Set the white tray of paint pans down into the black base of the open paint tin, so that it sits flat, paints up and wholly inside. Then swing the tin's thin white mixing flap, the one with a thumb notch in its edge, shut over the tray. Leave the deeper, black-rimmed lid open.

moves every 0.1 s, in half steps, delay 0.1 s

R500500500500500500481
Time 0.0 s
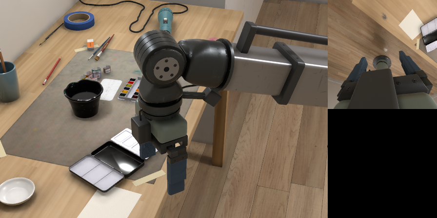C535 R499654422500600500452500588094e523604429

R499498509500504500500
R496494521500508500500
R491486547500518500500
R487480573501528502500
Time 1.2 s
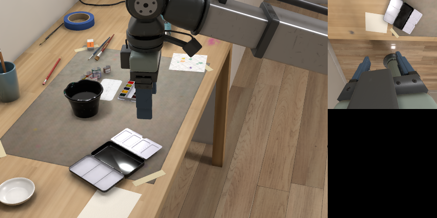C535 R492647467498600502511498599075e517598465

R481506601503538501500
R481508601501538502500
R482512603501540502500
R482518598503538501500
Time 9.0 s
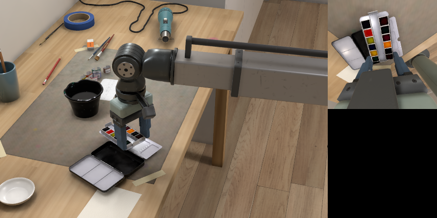C535 R480706504500600501571499570061e505649498

R496510469497486499500
R498510484498492501500
hold
R500502500500500500500
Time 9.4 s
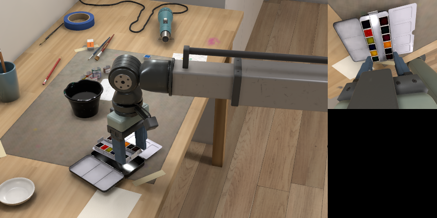C535 R480708497500600500564500577061e504651495

hold
hold
R500500500
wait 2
R502504499
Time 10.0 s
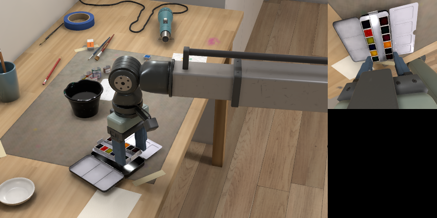C535 R480708497500600500564500577061e504651495

R502510499
R502512499
R502512499
R500514500
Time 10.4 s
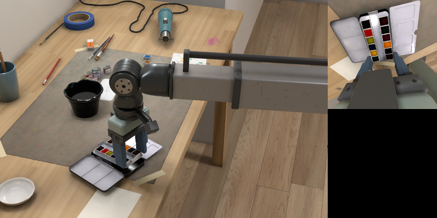C535 R480710497500600500564500577061e505653495

R500514500
R500512500
R500512500
R500512500
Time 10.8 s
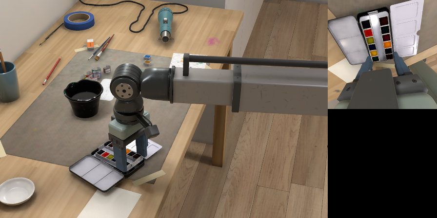C535 R480713497500600500564500577061e505656495

R500510500
hold
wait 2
R500500500500498500508
hold
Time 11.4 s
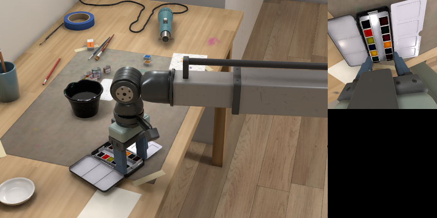C535 R480715497500600500564500577061e505657495

hold
hold
hold
hold
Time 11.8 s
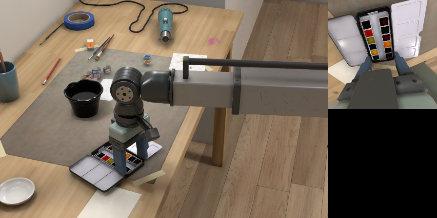C535 R480715497500600500564500577069e505657495

hold
hold
R503488507497500503461
R506476515493500505500
R512470530486500512500
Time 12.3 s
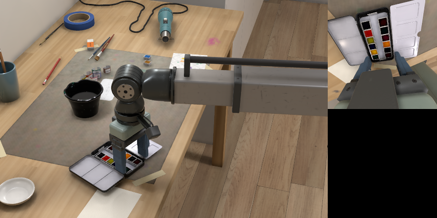C535 R481712499498600497564503577069e506655497

R514472540479500517500
R520476548476500521500
R521484550474500521500
R521488552474500521500
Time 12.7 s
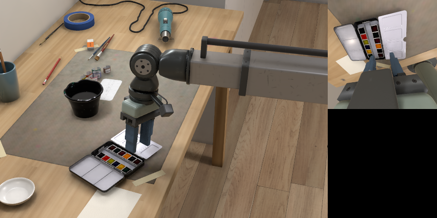C535 R485707508484597480562525575033e518652514

R519492551475500519500
R519500546477500518500
R516506539481500517500
R511508526488500512500
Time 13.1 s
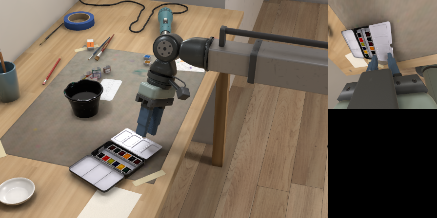C535 R489707518471589465557546569030e529656531

R505510511492500506500
R502508504
hold
hold
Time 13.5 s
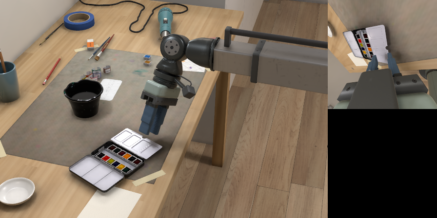C535 R489708520469587461555550567030e531658534

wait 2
R499510498
R499520498
R499526498
R500528500
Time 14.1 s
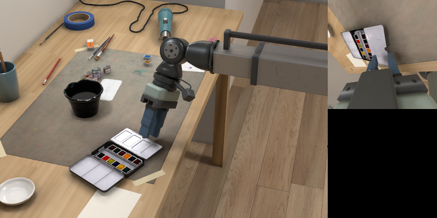C535 R489711520469587461555550567030e531661533

R497524497
R493516494
R492504490
R494494490
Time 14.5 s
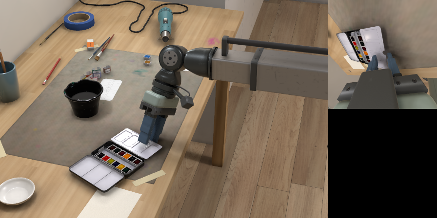C535 R488715519469587461555550567030e530664533

R496484495
R497474499
R496468495502500499500
R490464487506500498500
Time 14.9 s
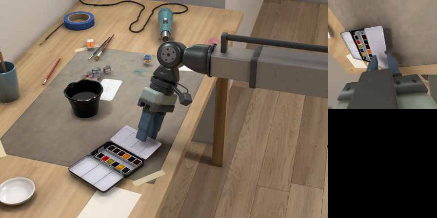C535 R487710517469587462555549567030e529659531

R483462479511500491500
R478466472516500487500
R474476468521500483500
R471488462523500482500
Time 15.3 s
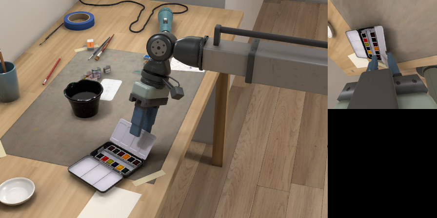C535 R484703513475592470559539571030e523652525

R469502463526500479500
R473512466528500478500
R475516471529500477500
R482518477529500475500
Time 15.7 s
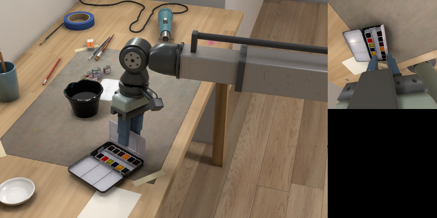C535 R477705505493599492563511577030e506649506

R485520480529500475500
R488522486529500477500
R491522489528500478500
R492520490526500479500
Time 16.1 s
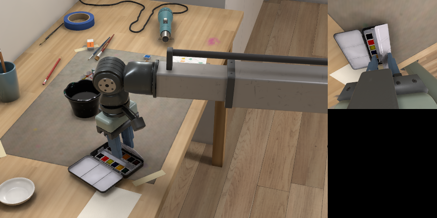C535 R474709501511599513563483576030e493653492

R494516492521500483500
R494512492516500487500
R492506490510500492500
R490502487507500495500
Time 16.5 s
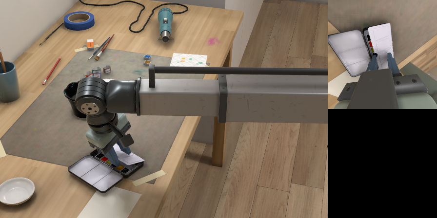C535 R473712500521595525560468573030e487657485

R491500489
R491498489
R495498493
hold
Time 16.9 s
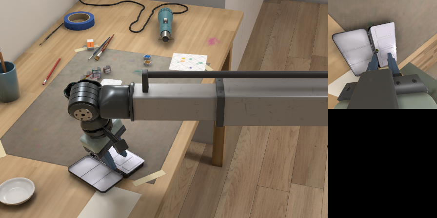C535 R471711497522594527560466572030e483657482

R499500498
hold
R500498500
R500486500
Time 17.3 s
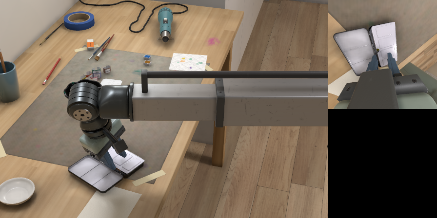C535 R471711497522594527560466572030e483657481

R500470500496500502540
R502448495490500508540
R506428493484500513540
R512424493477500518540
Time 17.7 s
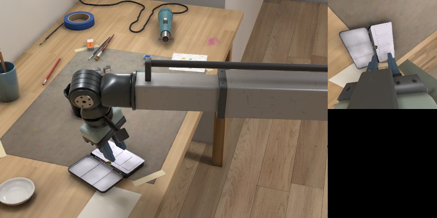C535 R471701496517597520562474574038e487646484

R518428492472500522540
R527432493474500521540
R530438494481500517538
R525454498487500510500
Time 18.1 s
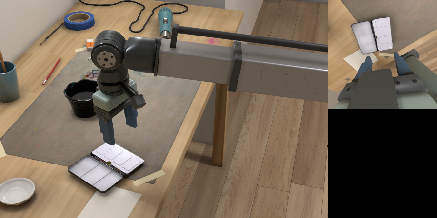C535 R476686495502600503564497577074e500631491

R518474497
R510488498
hold
hold
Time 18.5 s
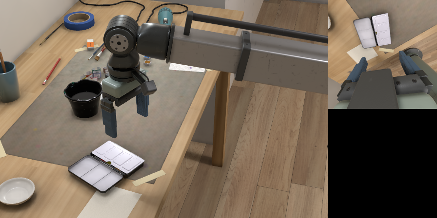C535 R479682494500600500564500577094e504628492

hold
R500500500
hold
hold
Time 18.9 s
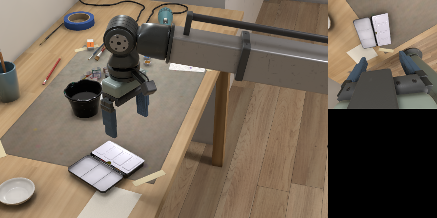C535 R479682494500600500564500577094e503628492

hold
hold
hold
hold
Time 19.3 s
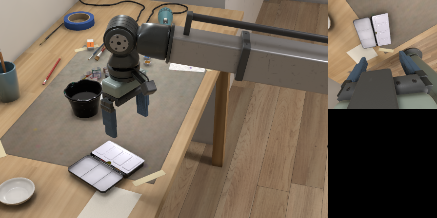C535 R479682494500600500564500577094e503628492

done
